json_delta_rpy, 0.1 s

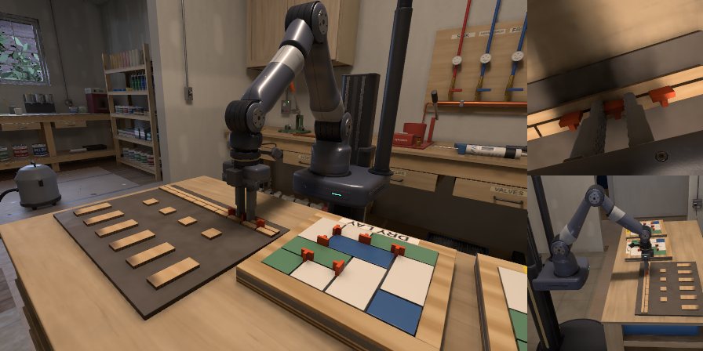R 545 22 34, 0 1 -100, 3 100 1, 21. Base. Camera 968 419 290, -75 -61 -27, -63 77 2

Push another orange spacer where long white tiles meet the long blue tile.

{"arm": {"position": {"x": -0.1, "y": -0.2, "z": 1.6}, "grip": 0.00}}
